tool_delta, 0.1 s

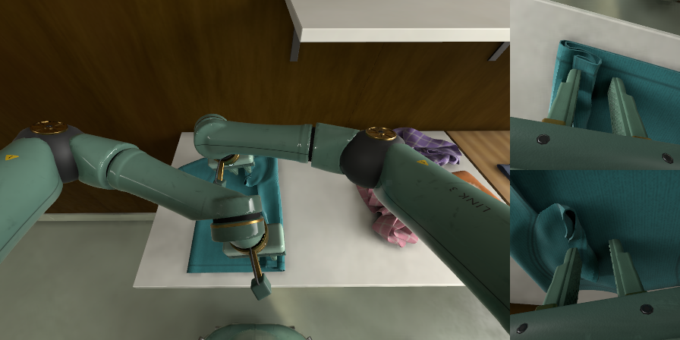R -39 478 373, 22 93 31, -97 23 1, 30. L 22 481 130, 24 97 0, -97 24 0, 30. Base. Head 0 52. Camera 1264, 0 79 61, 100 0 0

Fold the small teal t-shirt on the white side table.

R498515496492500502500 L500514495494500500500 B500500500
